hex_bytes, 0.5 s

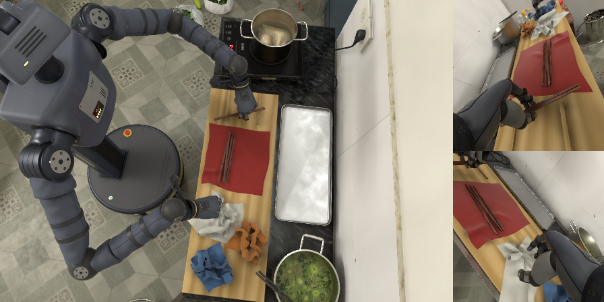R -53 1155 161, 0 100 0, 97 0 24, 28, tips 15 16 124, 15 77 125, 7 43 74, -10 41 66, -22 39 60. L 72 1199 549, 0 100 0, -34 0 94, 8, tips 15 -32 124, 24 -54 125, 6 -56 125, -10 -42 57, -22 -41 52. Base. Camera 2007, 1 95 31, 100 -1 0

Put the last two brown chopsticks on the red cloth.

800800800800800800B5180080080080080080080080080080080080080080080093B64E7F97F58054C5FFF800800800800800800800800800800800800800800800800800800
